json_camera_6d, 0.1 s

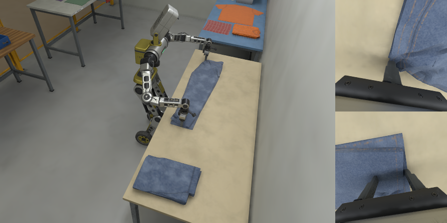R 124 85 1866, -4 69 72, -32 68 -66, 73. L 420 -577 2532, -4 70 71, -32 67 -67, 0. Base. Camera 2205, 4 -70 -72
{"right": {"position": [0.124, 0.085, 1.866], "rotation": [0.947, 0.258, -0.194, -0.320, 0.676, -0.664], "gripper": 0.073}, "left": {"position": [0.420, -0.577, 2.532], "rotation": [0.947, 0.252, -0.200, -0.320, 0.668, -0.672], "gripper": 0.000}, "base": [0.000, 0.000, 0.000]}

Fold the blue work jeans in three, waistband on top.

{"right": {"position": [0.125, 0.086, 1.870], "rotation": [0.946, 0.263, -0.189, -0.320, 0.668, -0.672], "gripper": 0.063}, "left": {"position": [0.419, -0.575, 2.536], "rotation": [0.947, 0.256, -0.193, -0.318, 0.673, -0.668], "gripper": 0.000}, "base": [0.000, 0.000, 0.000]}
